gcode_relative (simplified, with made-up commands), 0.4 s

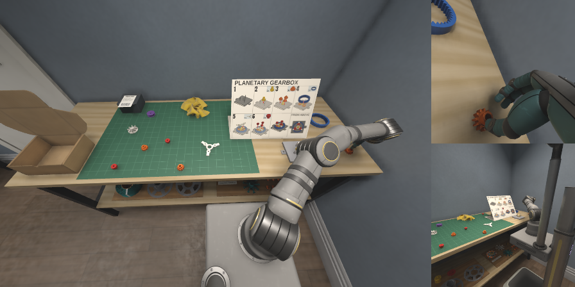R 410 -542 54, 0 1 -100, 54 -84 -1, 27, tips 13 20 105, 20 59 105, 6 59 105. Base. Camera 14 155 616, 61 -2 -79, -4 -100 0

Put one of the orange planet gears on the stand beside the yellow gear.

G91 G1 X-2.4 Y-4.1 Z-21.4 A0.0 B0.0 C0.0 S27.1
